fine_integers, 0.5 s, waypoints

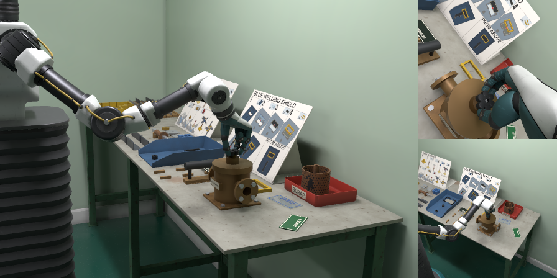R 606 -395 160, 0 0 -100, 92 40 0, 30, tips 14 24 124, 23 69 125, 5 69 125, -10 40 62, -21 40 56. Base. Camera -56 -1767 577, 38 89 -24, 92 -39 2
60636,-39490,16039,17170,26277,-51,2965,1360,2449,12366,2342,6891,12479,540,6939,12492,-977,4026,6187,-2072,3951,5580,0,0,0

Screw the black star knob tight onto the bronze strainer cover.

60618,-39501,16043,27200,15679,-88,1493,1889,6023,10884,2091,4987,11884,506,5000,11687,-971,4115,5753,-2104,4050,5253,0,0,0
